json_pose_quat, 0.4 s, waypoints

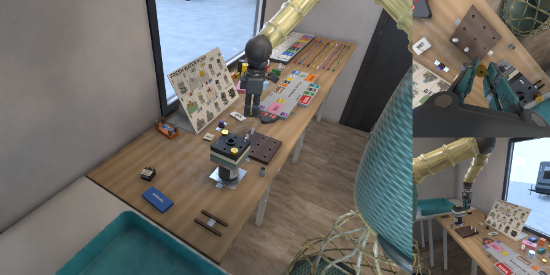R 588 -63 218, 0 0 -100, -52 86 0, 21. Base. Camera 193 676 744, 50 -60 -63, -77 -64 0
{"arm": {"position": [0.588, -0.063, 0.218], "rotation": [0.001, 0.268, -0.963, 0.002], "gripper": 0.021}, "base": [0.000, 0.000, 0.000]}

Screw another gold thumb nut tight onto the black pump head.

{"arm": {"position": [0.544, 0.011, 0.230], "rotation": [0.001, 0.506, -0.863, 0.000], "gripper": 0.012}}
